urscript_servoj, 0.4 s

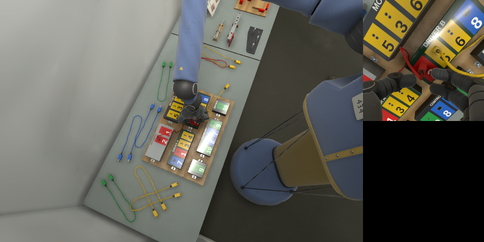R joints 87 48 -123 119 -59 -18 -26, 565 -274 928, 0 0 -100, -100 -5 0, 24, tips 0 -24 159, 15 23 160, -15 22 160. Torso joints 939. Base. Camera 627 86 2005, 0 -32 -95, -99 16 -5
servoj([1.5212, 0.8310, -2.1459, 2.0711, -1.0344, -0.3156, -0.4580])
rq_move(215)
set_thumb([0.000, -0.024, 0.159])
set_index([0.015, 0.023, 0.160])
set_middle([-0.015, 0.022, 0.160])
set_torso([0.939])
set_base([0.000, 0.000, 0.0000])

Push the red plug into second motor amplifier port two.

servoj([1.5231, 0.8418, -2.1464, 2.0691, -1.0343, -0.3135, -0.4699])
rq_move(214)
set_index([0.015, 0.022, 0.160])
set_base([0.000, 0.000, 0.0003])
